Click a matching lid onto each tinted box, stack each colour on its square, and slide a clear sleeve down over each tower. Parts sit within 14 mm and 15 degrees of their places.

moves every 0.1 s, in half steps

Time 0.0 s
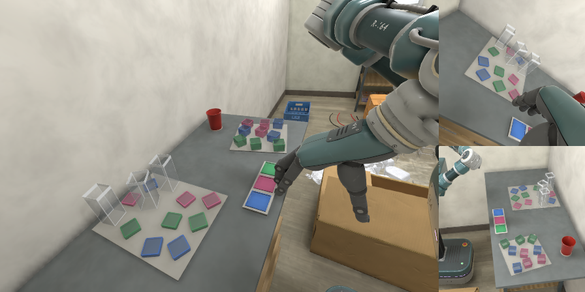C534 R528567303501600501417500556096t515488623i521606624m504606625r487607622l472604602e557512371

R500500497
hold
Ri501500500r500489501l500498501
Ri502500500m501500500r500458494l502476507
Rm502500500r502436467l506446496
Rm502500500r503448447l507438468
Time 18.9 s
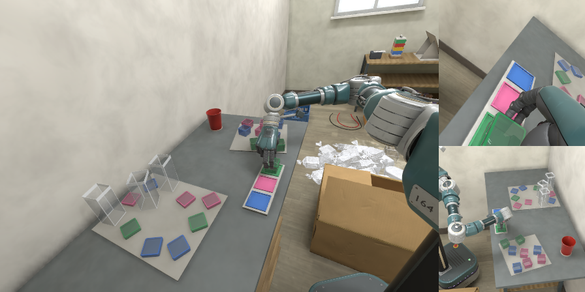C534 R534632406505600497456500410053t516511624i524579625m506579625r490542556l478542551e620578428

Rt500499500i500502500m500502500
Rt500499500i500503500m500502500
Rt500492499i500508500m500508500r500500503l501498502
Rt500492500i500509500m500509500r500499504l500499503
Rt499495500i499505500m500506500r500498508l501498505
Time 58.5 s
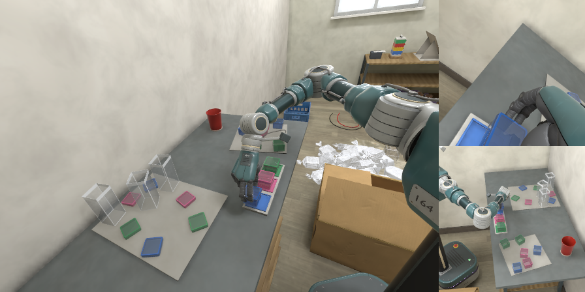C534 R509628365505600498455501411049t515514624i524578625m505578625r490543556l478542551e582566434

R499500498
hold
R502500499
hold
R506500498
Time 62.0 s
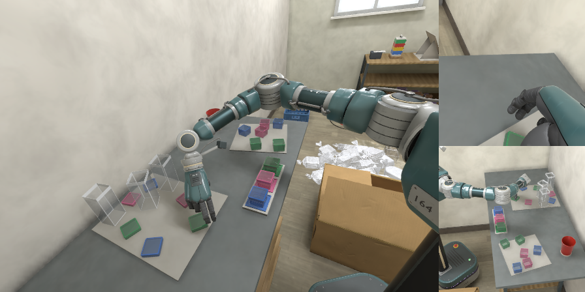C534 R471632353506600502521501402068t515505624i524588625m507588625r490540566l479539560e533561413

R425526475500466503500e414522411
R458518486501480502500
R482506496501492502500
hold
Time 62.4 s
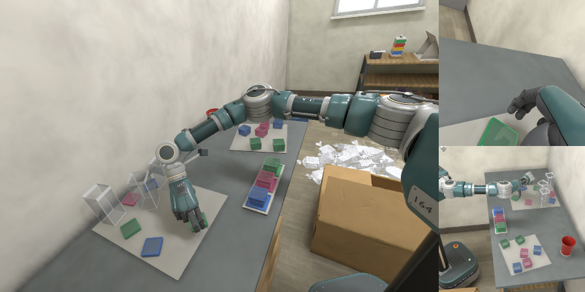C534 R462635351505600502533500406068t515505624i524588625m507588625r490540566l479539560e522564400

hold
hold
R503514498
R503528498
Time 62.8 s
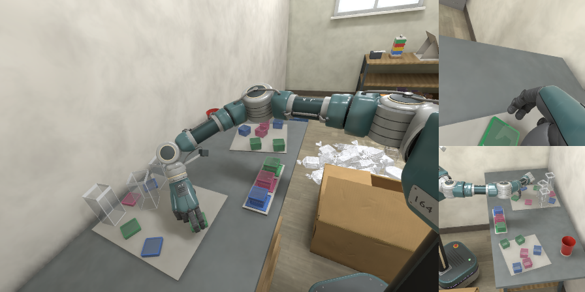C534 R463637351505600502533501406068t515505624i524588625m507588625r490540566l479539560e522565400

R502530499
R502520499
hold
R503502498
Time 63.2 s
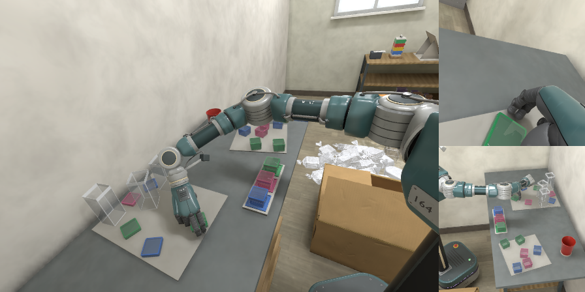C534 R463640351505600502533501406068t515505624i524588625m507588625r490540566l479539560e521567399

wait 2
Rt500505500i500494500m500495500
hold
Ri500494500m500495500
Rt500504500i500494500m500495500
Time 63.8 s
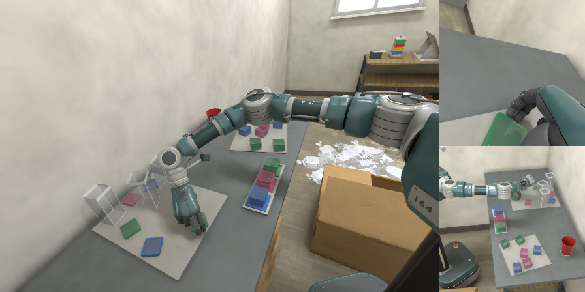C534 R463640351505600502533501406058t515510624i524582625m507583625r490540566l479539560e521567399

Rt500504500i500495500m500495500
Rt500504500i500495500m500495500
Rt500499500i500501500m500495500
Rt500508500i499497500m500497500l500500499
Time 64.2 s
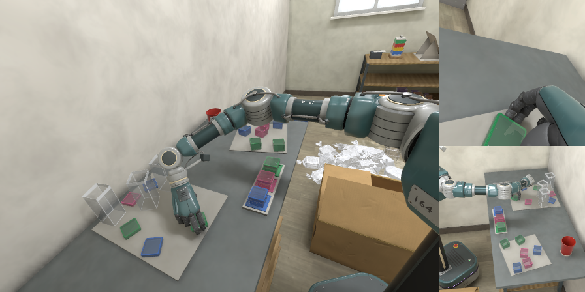C534 R463640351505600502533501406053t515510625i524579625m507579625r490540566l479539560e521567399

Rt502527496i499488499m499490498r500500497l500500498
Rt503543488i498480496m499483494l501500497
R511492509t504545485i498478495m499479493r500500497
R529480526502504499500t504546484i498475494m499477492r500500497l501501497
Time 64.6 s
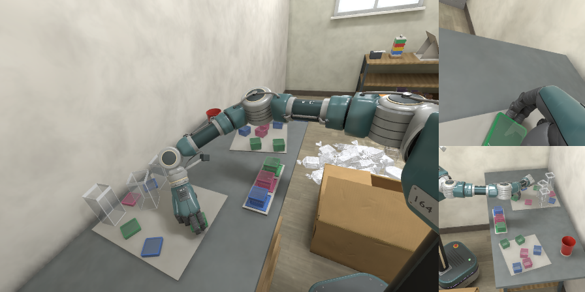C534 R463640351505600502533501406049t515514624i524578625m506579625r490540563l479539557e522567400

R552470549502508499500m499476492r500500497
R574466573502512499500r500500497l500500498
R587468588503512498500r500500497l500500498
R593470593505514497500
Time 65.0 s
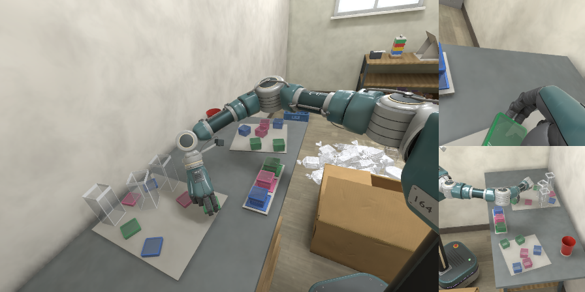C534 R476634365506600504526502403049t515514625i524578625m505578625r490540560l479540554e536564415

R593474593505514497500r500501497l500501498
R595476595505514497500
R595478595505514497500
R595478595502514496500r500501499l500501498
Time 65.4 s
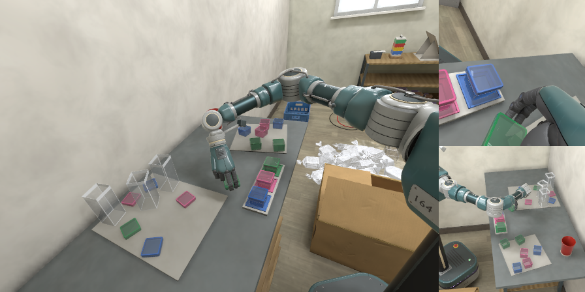C534 R495629385508599506516505401049t515514625i524578625m505578625r490541557l479541552e560563429

R595478595502514496500
R596482596505514497500
R595484595505514497500r499501499
R595484595504514495500
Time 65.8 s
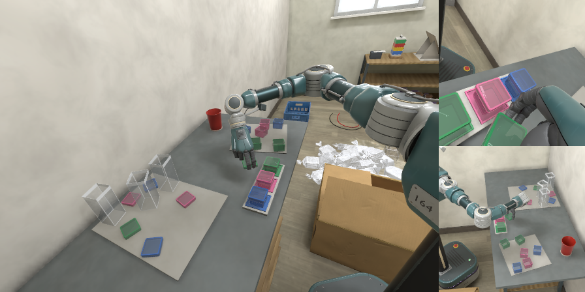C534 R514625405510599507506507400049t515514625i524578625m505578625r490542556l478542551e584565434

R595486595504514495500e596532497
R594488597504514495500e593536493
R592494594504514495500e581528489
R591498593504514495500e570512487
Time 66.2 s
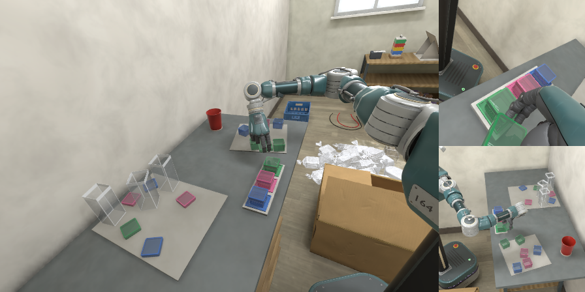C534 R533622425514599508496509400049t515514625i524578625m505578625r490542556l478542551e603571433

R577506577504512495500e555508488
R555514557503510498500e531506492
R529514531
R511508512
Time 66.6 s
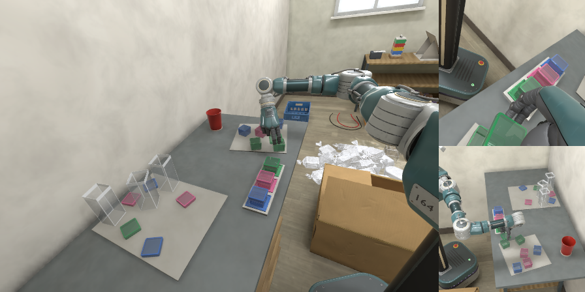C534 R545625438516598508489510401049t515514625i524578625m505578625r490542556l478542551e612572431

hold
Rt503545485r500501500
hold
hold
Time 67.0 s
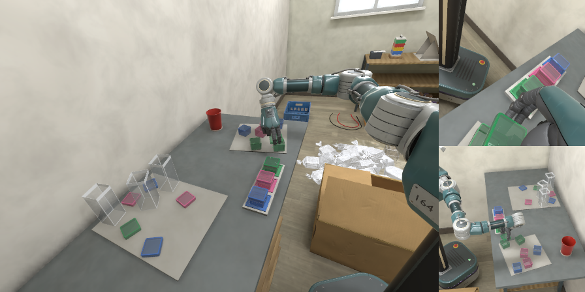C534 R545625438516598509489510401049t514514625i524578625m505578625r490543556l478542551e612572431

hold
R499498496
hold
hold
hold
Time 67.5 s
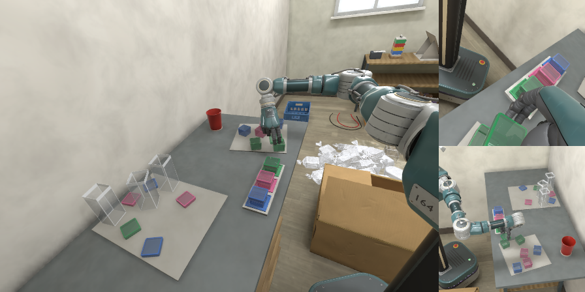C534 R545625438516598509489511401049t514514625i524578625m505578625r490543556l478542551e612572431

R508512504500502497500
R515522511
R519524513500502497500
R518518512
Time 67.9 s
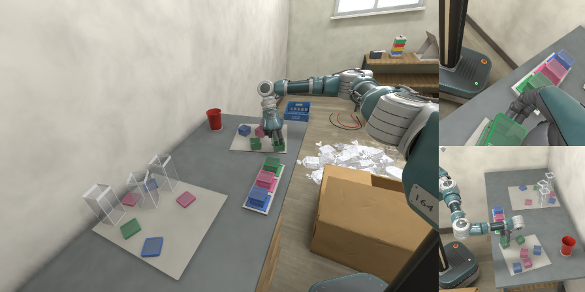C534 R548629441518598509488511401049t514514625i524578625m505578625r490543556l478542551e613572431

R516510508
R513504508500500503500
R508506504493500510500
R504512502486500518500
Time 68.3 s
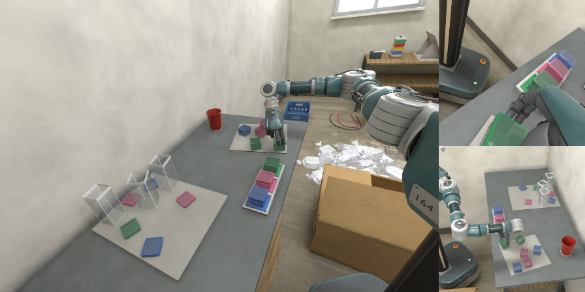C534 R550631442514599505488507401049t514514625i524578625m505578625r490543556l478542551e615573430

R503520500487500517500
R503524500493500510500
R502524499
R502528499
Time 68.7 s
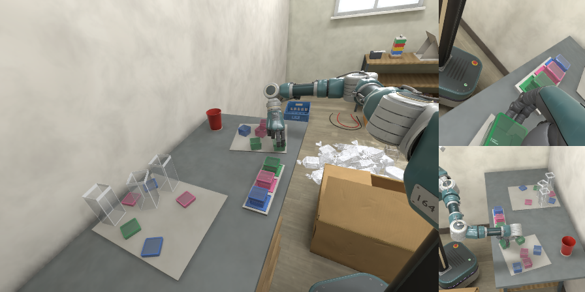C534 R550633442507600500488501401049t514513624i524577625m505577624r490543556l478542551e617575430

R502528499500500500500t505546484m500478493
hold
hold
hold
R500502500
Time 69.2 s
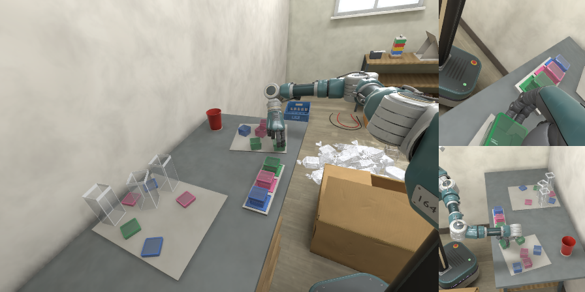C534 R550633442506600500488500401049t515513624i524577625m506577624r490543556l478542551e617575430

R500478497
R496460488500502497500
R488444469500506500500e506500498
R471442442500514500500e509504496
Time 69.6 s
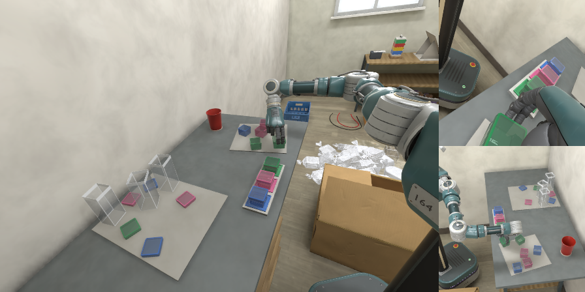C534 R549627440507600500486501401049t514513624i524577625m506577624r490543556l478542551e618574429

R456444418500522500500e508502497
R446454401500526500500e502502499
R443464393500528500500
R444476395500530500500
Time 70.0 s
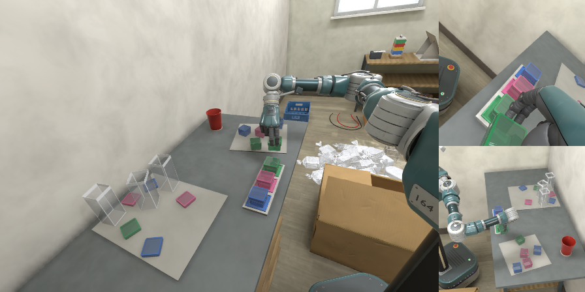C534 R539617421507600499469501405049t514513624i524577625m506577624r490543556l478542551e619575429

R448486402500528500500
R458502424498520501500
R473512448498514501500
R487512475
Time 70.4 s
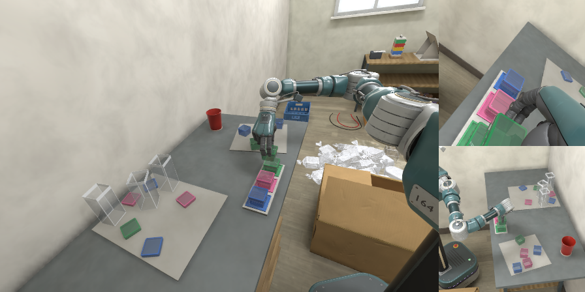C534 R531617406507600498455502411049t514513624i524577625m506577624r490543556l478542551e617573430

R496504491
hold
hold
R511506502498502501500e511510495
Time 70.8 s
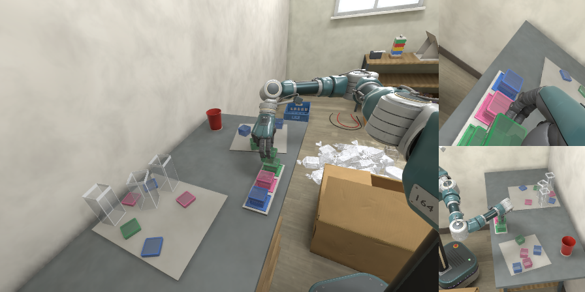C534 R530618405506600498454501411049t514513624i524577625m506577624r490543556l478542551e617573430

R520512503e519510492
R520514503e519510492
R513514501499500498500
R506514501
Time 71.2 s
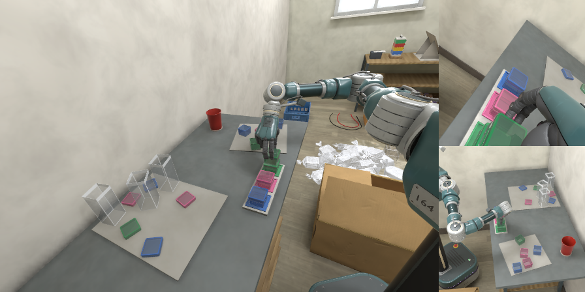C534 R534621405507600497453500412049t514513624i524577625m506577624r490543556l478542551e620575428

R502512499
hold
R500502497
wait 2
Rt502525495i499488498m500488497
Rt499500500i500499500m500499500
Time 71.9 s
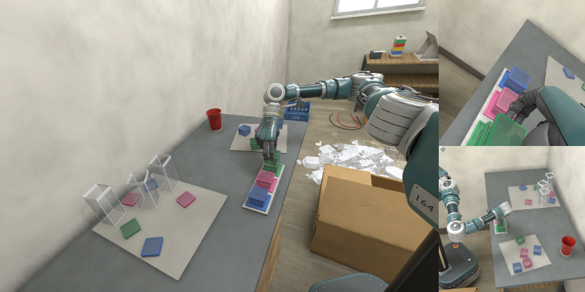C534 R534622406507600497453500412050t514512624i524577625m506578624r490543556l478542551e620575428

Rt500499500i500501500m500501500
Rt500499500i500502500m500502500
Rt500499500i500502500m500502500
Rt500499500i500503500m500503500
Rt501493499i500508500m500508500r500499502l500499503
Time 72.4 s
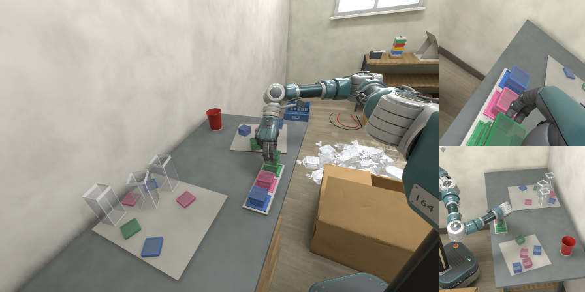C534 R534622406507600497453500412056t514509624i524580625m506580625r490543556l478542551e620575428

Rt501493500i500509501m500510501r500498506
Rt501496500i499506500m500506500r500499505l501498506
Rm500502500r500499503l500499504
R499488498t500502500r500500502l500500503
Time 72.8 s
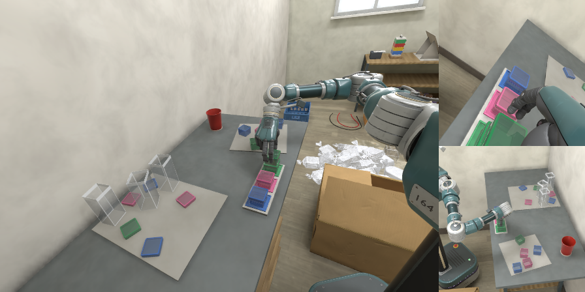C534 R534622406507600497453500412069t515504624i524588625m506589625r490541561l478540556e620575428

R498470497r500500502l500500502
R480460490501502502500r500500502
R452466480501504502500r500500502
R417480470502508499500r500500502l501500501
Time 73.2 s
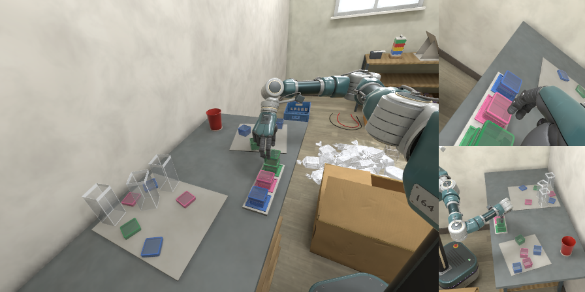C534 R530616404506600497452500412068t515505624i523588625m506589625r490541564l478540558e616574430

R393494463502510499500e401482526
R379506458501512502500e387480521
R375512456500512503500r500499501l500499501
R377518455501512502500
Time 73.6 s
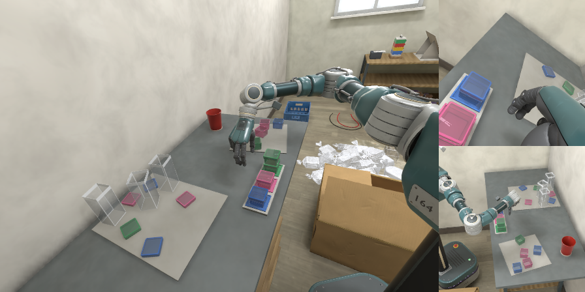C534 R506616396506600497446501416068t515505624i523588625m506589625r490541565l479540559e594569434

R377520455501512502500
R377522455501512502500
R378526457501512504500
R379530458501512504500
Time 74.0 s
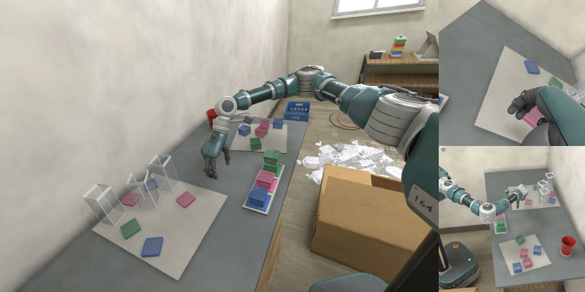C534 R481621387506600497439501421068t515505624i523588625m506589625r490540566l478539560e569564432

R382532459502512503500e387484458
R385534459502512503500e389488451
R391538460502512503500e394498445
R412542469501510502500e414510448
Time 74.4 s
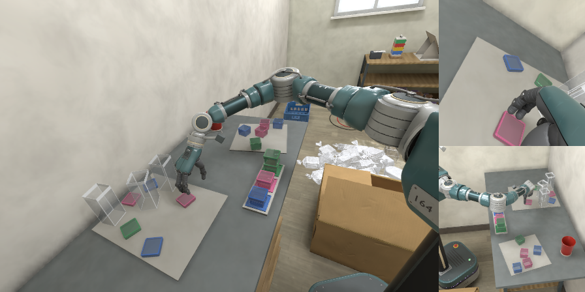C534 R457629379505600498433502426068t515505624i523588625m506589625r490540566l478539560e546561422

R439538480500506503500
R466528490500504503500
hold
hold
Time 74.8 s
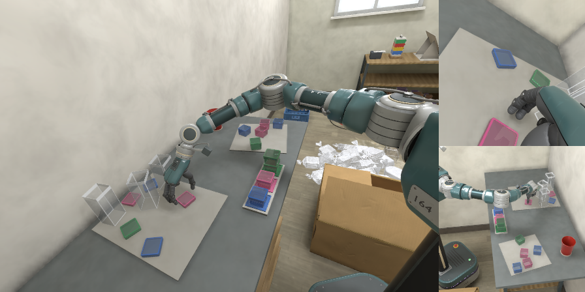C534 R448635376504600498431501428068t515505624i523588625m506589625r490540566l478539560e538564416

hold
hold
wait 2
R504498499
hold
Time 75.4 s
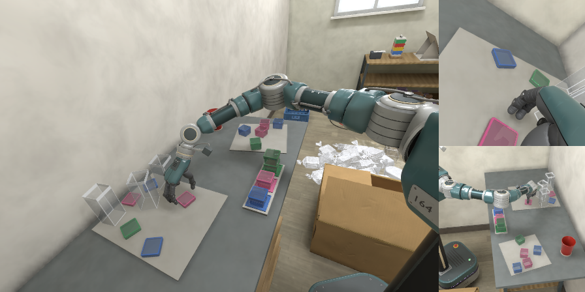C534 R448635376504600498431501428068t515505624i523588625m506589625r490540566l478539560e538564417

hold
hold
R503514498
R503528498501498502500
R503530498
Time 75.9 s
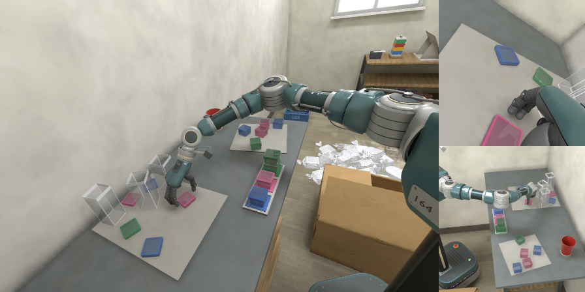C534 R449639376503600498431501427068t515505624i523588625m506589625r490540566l478539560e538565416

R502518499
hold
R503500498
hold
hold
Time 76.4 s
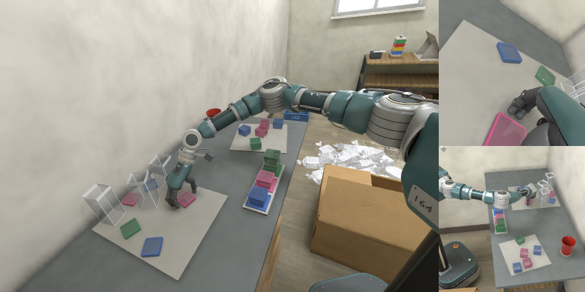C534 R449640376503600498431501427068t515505624i523588625m506589625r490540566l478539560e538566416

Rt500504500i500496500m500497500
Rt500507500i500494500m500495500
hold
Rt500506500i500494500m500495500
Rt500505500i500495500m500495500
